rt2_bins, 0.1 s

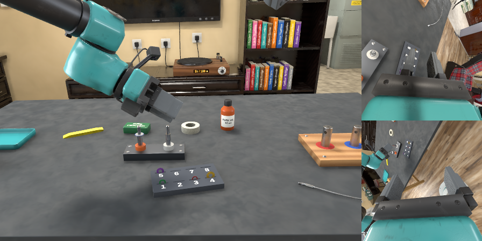R 446 -276 1145, 65 19 -74, -30 -83 -47, 94. L 795 13 949, 28 -80 -53, -64 -57 52, 30. Camera 295 -247 1155, 83 40 -38, 42 -91 -3

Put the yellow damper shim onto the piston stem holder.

0 128 128 128 128 128 128 0 126 119 121 138 119 125 174
